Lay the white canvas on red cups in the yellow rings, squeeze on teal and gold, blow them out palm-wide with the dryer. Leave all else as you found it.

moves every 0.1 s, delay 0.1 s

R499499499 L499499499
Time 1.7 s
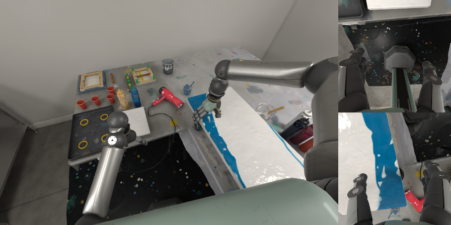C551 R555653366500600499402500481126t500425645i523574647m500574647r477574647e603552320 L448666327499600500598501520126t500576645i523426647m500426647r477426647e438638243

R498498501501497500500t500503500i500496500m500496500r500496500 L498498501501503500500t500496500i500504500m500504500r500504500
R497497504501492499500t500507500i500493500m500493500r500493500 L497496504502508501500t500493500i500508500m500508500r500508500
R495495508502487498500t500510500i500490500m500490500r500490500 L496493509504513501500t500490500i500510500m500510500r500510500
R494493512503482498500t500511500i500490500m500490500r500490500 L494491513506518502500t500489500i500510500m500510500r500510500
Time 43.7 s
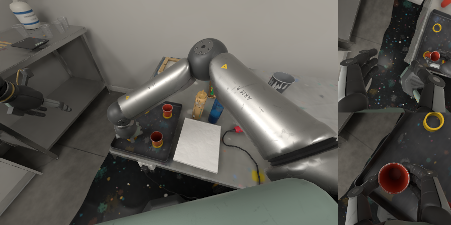C551 R452649340480588543591500542053t500463645i523525647m500533646r477527647e524544327 L390597333501591541600499499077t500548645i523454647m500454647r477454647e357537240

Rt500493500i500515500m500507500
Rt500496500
Rt500499500
Rt500501500
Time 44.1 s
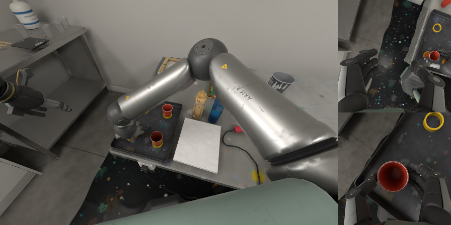C551 R452649340480588543591500542067t500456645i523540647m500541647r477540647e524544327 L390597333501591541600499499077t500548645i523454647m500454647r477454647e357537240

hold
hold
R501487500t500497500i500504500m500504500r500504500 L498505511501499500500
R501473500t500501500i500500499m500500501r500501500 L495513525501498500500
R501462500m500499500 L492520537501496501500
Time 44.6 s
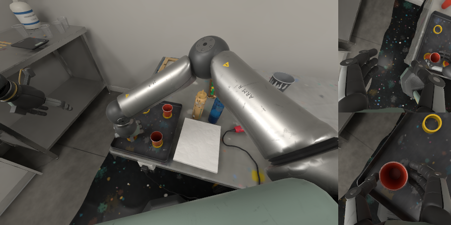C551 R452645340480588543591500542069t500456645i523542647m500542647r477542647e525543328 L389599337501591542600499500077t500548645i523454647m500454647r477454647e357537241

R501458500i500499500m500498500r500498500 L489525546502495501500
R501461500 L487528552502495500500
R501470499r500499500 L487529554503495500500
R501484499 L487530555503495501500
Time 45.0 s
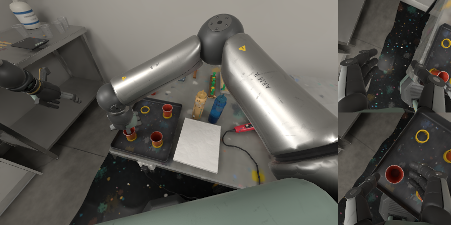C551 R452629340480588543591500542067t500457645i523542647m500541647r477541647e528533327 L383610357498590543600499506077t500548645i523454647m500454647r477454647e361538255

R501495499 L487529554503495501500e523509546
L487528553503495501500
L488525550503495501500
L491520538503496501500
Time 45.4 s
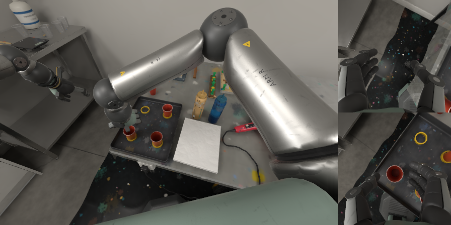C551 R452626340481588543591500542067t500457645i523542647m500541647r477541647e528530326 L377623381494589545599500514077t500548645i523454647m500454647r477454647e370542274

L494513527502497501500
L497506514
hold
hold
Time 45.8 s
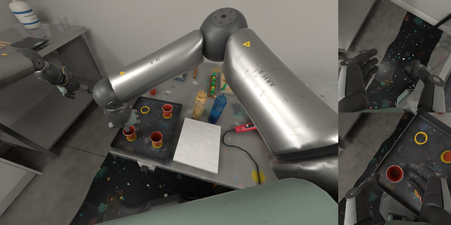C551 R452626339481588543591500542067t500457645i523542647m500541647r477541647e528530326 L375629391492589546599500517077t500548645i523454647m500454647r477454647e379547285

L501498499501500500500
hold
hold
hold
hold
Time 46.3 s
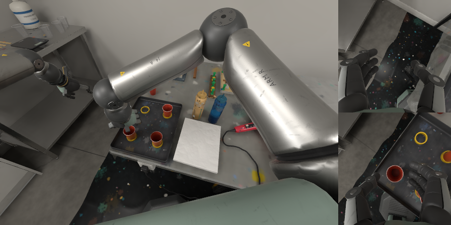C551 R452626339481588543591500542067t500457645i523542647m500541647r477541647e528530326 L375629391492588546599500517077t500548645i523454647m500454647r477454647e379547285

B500500499
B499498492
B499495478
B498492462
B498489448
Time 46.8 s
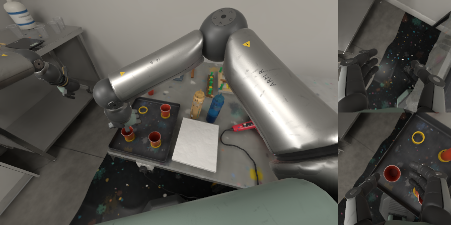C551 R452626340481588543591499542067t500457645i523542647m500541647r477541647e529530326 L375629391492588546599499517077t500548645i523454647m500454647r477454647e380547285

B497486439
B497485433
B496484430
B496485432
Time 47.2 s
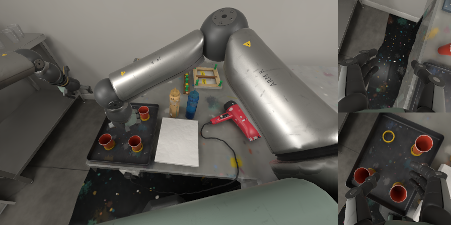C551 R452626339481588543591500542067t500457645i523542647m500541647r477541647e533530325 L375629391492588546599500517077t500548645i523454647m500454647r477454647e381547288

B497487440
B497489448
B498491461
B499495477
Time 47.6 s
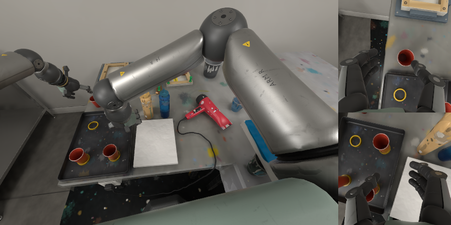C551 R451626339480588543591500542067t500457645i523542647m500541647r477541647e528530326 L374629391492588546599500517077t500548645i523454647m500454647r477454647e378547284

hold
hold
hold
hold
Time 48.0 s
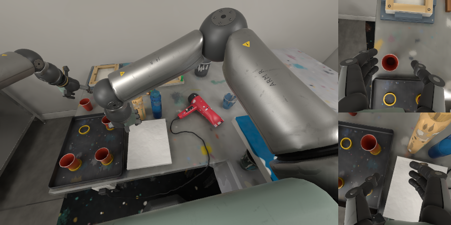C551 R451626339480588543591500542067t500457645i523542647m500541647r477541647e528530326 L374629391492588546599500517077t500548645i523454647m500454647r477454647e378547285

hold
L500509497
R501499499 L496522495
L493529495
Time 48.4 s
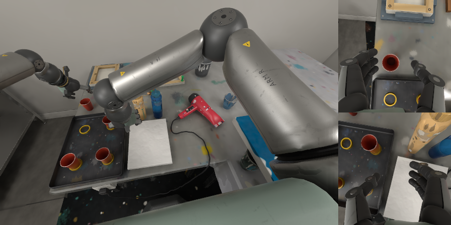C551 R452626339480588543591500542067t500457645i523542647m500541647r477541647e528530326 L374630391492588546599500517077t500548645i523454647m500454647r477454647e378548285

L494528496500501500500
L498527497
L501523498t500498500i500501500m500501500r500501500
L502519499t500495500i500505500m500505500r500505500
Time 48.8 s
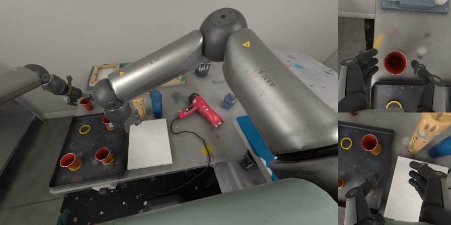C551 R452626339481588543591500542067t500457645i523542647m500541647r477541647e528530326 L372643389493589546599500516077t500548645i523454647m500454647r477454647e379554285

L501515499
L501507499i500505500m500505500r500505500
L500502498t500501500i500500499m500500499r500500499
Lt500497500i500502500m500502500r500502500
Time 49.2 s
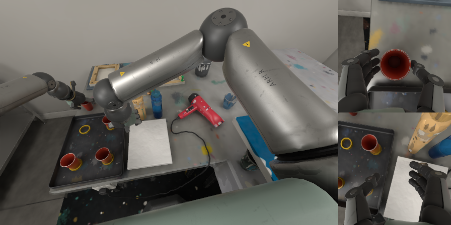C551 R451626339481588543591500542067t500457645i523542647m500541647r477541647e528530326 L372650389493588546599500516068t500544645i523458647m500458647r477458647e380558286

L501498499t500499500
Lt500496499i500505500m500505500r500505500
Lt500496500i500505500m500505500r500505500
Lt500495500i500505500m500505500r500505500
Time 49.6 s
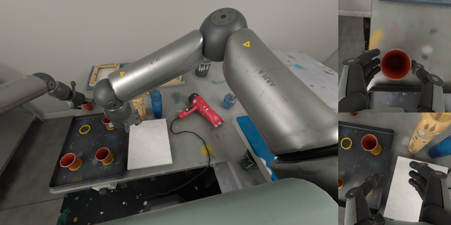C551 R451626339481588543591500542067t500457645i523542647m500541647r477541647e528530326 L372650389492588546599500516065t500543645i523460647m500460647r477460647e380558286

Lt500495500i500505500m500505500r500505500
Lt500495500i500505500m500505500r500505500
Lt500495500i500505500m500505500r500505500
Lt500495500i500505500m500505500r500505500
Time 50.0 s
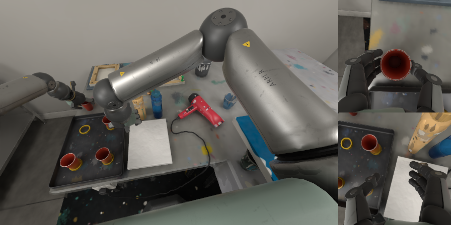C551 R451626339481588543591500542067t500457645i523542647m500541647r477541647e528530326 L372650389492588546599500516054t500538645i523466647m500466647r477466647e380558286

Lt500495500i500505500m500505500r500505500
Lt500500499i500505500m500500499r500505500
Lt500501500i500505500r500505500
Li500505500r500505500
